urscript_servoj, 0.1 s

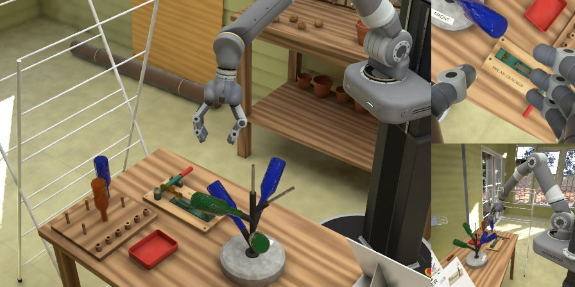R joints -6 27 -13 105 21 44 -10, 659 20 351, 26 21 -94, 85 -51 12, 62, tips 0 -43 176, 30 41 178, 0 42 178, -30 42 178. Torso joints 869. Base. Camera 1216 1431 1388, -30 -76 -58, -92 38 -3
servoj([-0.1131, 0.4719, -0.2282, 1.8364, 0.3598, 0.7721, -0.1717])
rq_move(151)
set_thumb([0.000, -0.043, 0.176])
set_index([0.030, 0.041, 0.178])
set_middle([0.000, 0.042, 0.178])
set_ring([-0.030, 0.042, 0.178])
set_torso([0.869])
set_base([0.000, 0.000, 0.0000])

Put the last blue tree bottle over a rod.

servoj([-0.1134, 0.4721, -0.2287, 1.8353, 0.3582, 0.7743, -0.1713])
rq_move(152)
set_ring([-0.030, 0.041, 0.178])
set_base([0.050, 0.000, 0.0001])
